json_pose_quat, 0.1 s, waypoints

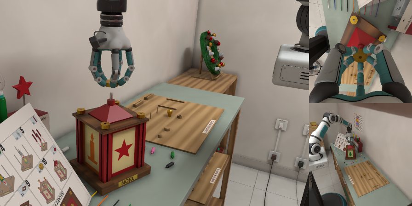R 577 397 296, -1 0 -100, 69 -73 0, 34, tips 0 -25 146, 23 -8 146, 15 20 146, -15 21 146, -24 -8 146. Base. Camera 154 1086 526, 36 -87 -34, -91 -40 6
{"arm": {"position": [0.577, 0.397, 0.296], "rotation": [0.001, 0.929, 0.370, -0.003], "gripper": 0.034, "thumb": [0.000, -0.025, 0.146], "index": [0.023, -0.008, 0.146], "middle": [0.015, 0.020, 0.146], "ring": [-0.015, 0.021, 0.146], "little": [-0.024, -0.008, 0.146]}, "base": [0.000, 0.000, 0.000]}

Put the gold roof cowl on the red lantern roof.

{"arm": {"position": [0.577, 0.398, 0.282], "rotation": [-0.001, 0.929, 0.369, -0.003], "gripper": 0.020, "thumb": [0.000, -0.014, 0.142], "index": [0.010, -0.003, 0.139], "middle": [0.005, 0.008, 0.139], "ring": [-0.005, 0.008, 0.139], "little": [-0.010, -0.002, 0.139]}, "base": [0.000, -0.001, 0.000]}
